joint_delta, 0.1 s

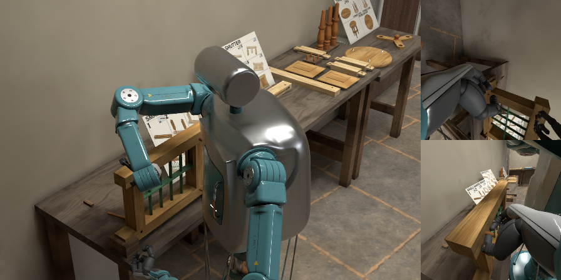R joints 107 -2 -115 100 116 -115 -101, 346 -134 275, 40 -58 -71, -83 -56 -1, 6, tips 18 31 107, 18 61 108, 7 44 67. L joints 24 48 -56 98 -39 33 -141, 383 68 160, -13 -94 32, -55 34 76, 9, tips 18 -30 106, 18 -64 108, 6 -44 74. Torso joints 332. Base. Camera 577 1427 1387, -25 -82 -52, -96 29 0

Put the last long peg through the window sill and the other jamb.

R500500500500500500500503t499499500i500504499m500500506 L500500500500500500500499t500500500i500500500m500500500 B500500500
